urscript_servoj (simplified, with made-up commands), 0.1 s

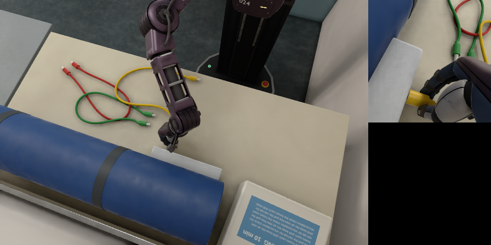R joints 98 12 -123 63 -86 75 -24, 612 -97 59, 27 30 -91, -16 -92 -35, 10, tips 11 29 104, 19 52 106, 9 51 106, -9 36 47, -18 35 43. Torso joints 652. Base. Camera 761 50 898, -27 -16 -95, -37 93 -5
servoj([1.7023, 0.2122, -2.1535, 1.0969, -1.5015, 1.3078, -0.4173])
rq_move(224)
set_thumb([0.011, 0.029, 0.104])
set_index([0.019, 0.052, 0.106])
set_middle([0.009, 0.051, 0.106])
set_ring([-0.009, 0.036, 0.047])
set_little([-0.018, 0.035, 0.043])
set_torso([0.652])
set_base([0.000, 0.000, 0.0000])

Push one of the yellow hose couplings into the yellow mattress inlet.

servoj([1.6857, 0.0907, -2.2132, 0.9753, -1.5374, 1.3830, -0.4199])
rq_move(255)
set_thumb([0.016, 0.057, 0.090])
set_index([0.017, 0.036, 0.099])
set_middle([0.005, 0.036, 0.098])
set_ring([-0.008, 0.036, 0.047])
set_little([-0.018, 0.035, 0.042])
set_base([0.000, 0.000, 0.0006])
